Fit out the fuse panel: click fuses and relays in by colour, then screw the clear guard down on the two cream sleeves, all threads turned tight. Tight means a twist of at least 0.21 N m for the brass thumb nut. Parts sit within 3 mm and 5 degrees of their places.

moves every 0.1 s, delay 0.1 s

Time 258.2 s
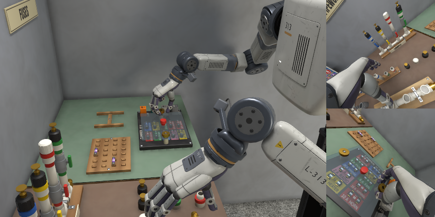C527 R500638520500600500404500471027t513528624i523567625m505573626r490542556l478542551e598597560 L509603355500600500599500512096t515512623i521394624m504394625r487393622l472396602e597589316

R489501535
R477502528m499489498
R473503508i497489499m500491498
R479501482t500498500m500498499
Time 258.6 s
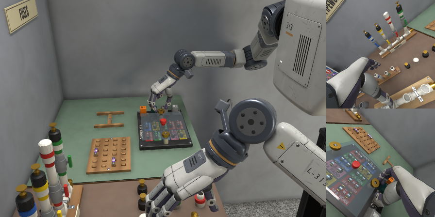C527 R495638529501600500404501470030t512525624i524570625m505570625r490542556l478542551e597594563 L509603355500600500599500512096t515512623i521394624m504394625r487393622l472396602e597589315

R495500463t501499500i500499500r500499502l500499501
R512499460t502499500i500502500m501502500r500499506l501498505
R526499473t510504501
R530499492t515512501
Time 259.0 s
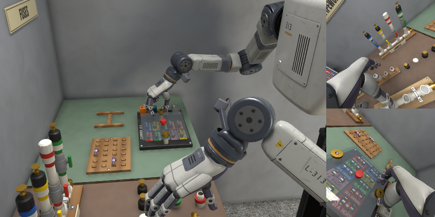C527 R495638518501600500404501470037t508516624i523568625m506569625r490541560l478540554e591598560 L509603355500600500599500512096t515512623i521394624m504394625r487393622l472396602e596589316

R520500520t505505500r500500502l500499503
R507501536t500501500r500499503
R487501538i501501500l500499502
R475502531m498489499r500500502l500500502
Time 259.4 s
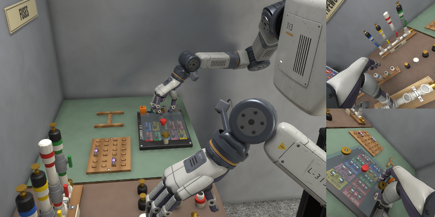C527 R500637524500600500405500470037t516525625i524573626m508580627r490540564l478539557e599594562 L509603354500600500599500512096t515512623i521394624m504394625r487393622l472396602e597589315

R472502508i498493499m499489498
R479500482i499495500m500498500r500500501
R495500464i499499500
R512499461r500500501
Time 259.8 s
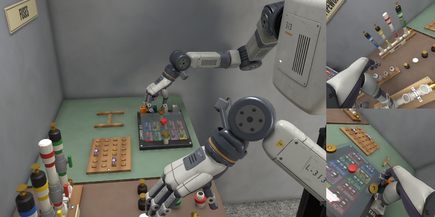C527 R492638526501600501404501471032t511522625i524569625m506568625r490540565l478539559e592594563 L509603355500600499599500512096t515512623i521394624m504394625r487393622l472396602e596589316

R526500472t509506500i500501500m500501500
R529499492t512512499
R520500520t503504499
R506500537
